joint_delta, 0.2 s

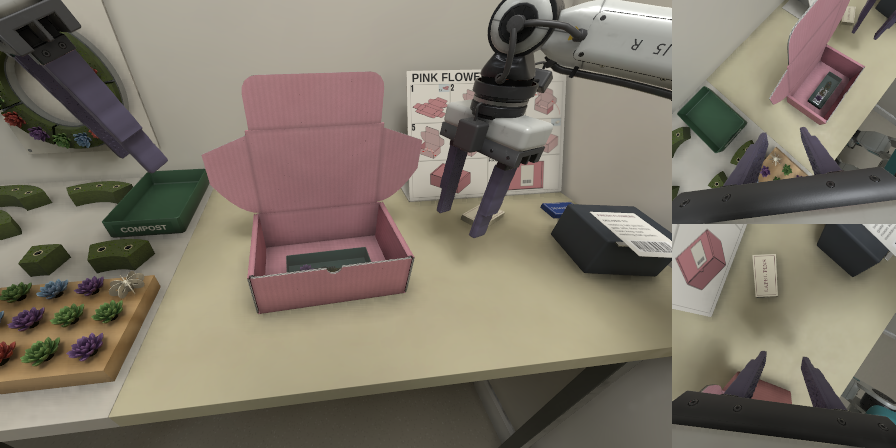R joints 119 47 -105 88 -71 97 -66, 490 -282 94, 0 1 -100, -97 -26 0, 64. L joints 122 39 -85 85 -68 96 7, 501 159 234, 24 -24 -94, -71 -70 0, 60. Torso joints 239. Base. Head -10 37. Camera 156 -15 362, 79 -14 -60, -17 -98 0

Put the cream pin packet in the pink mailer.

R475493491400473503371500 L500499500500500500500500 B500500500 E501500
